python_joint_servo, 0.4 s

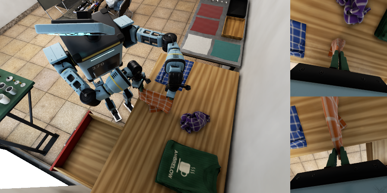R joints 105 -4 -75 89 74 -101 56, 433 114 998, 12 7 -99, 55 -83 1, 12. L joints 118 32 -91 71 93 -93 73, 610 233 1003, 1 -1 -100, 55 -84 1, 4. Torso joints 435. Base. Camera 937 -148 1852, -44 25 -86, 56 82 -5
right.servo_j([1.830, -0.069, -1.311, 1.558, 1.286, -1.761, 0.974])
right.gripper.move(0.012)
left.servo_j([2.059, 0.562, -1.581, 1.244, 1.625, -1.616, 1.265])
left.gripper.move(0.004)
torso.move(0.435)
base.move(0.000, 0.000, 0.000)

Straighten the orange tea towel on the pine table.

right.servo_j([1.829, -0.068, -1.310, 1.559, 1.287, -1.762, 0.973])
right.gripper.move(0.006)
left.servo_j([2.058, 0.563, -1.581, 1.246, 1.625, -1.616, 1.267])
left.gripper.move(0.002)
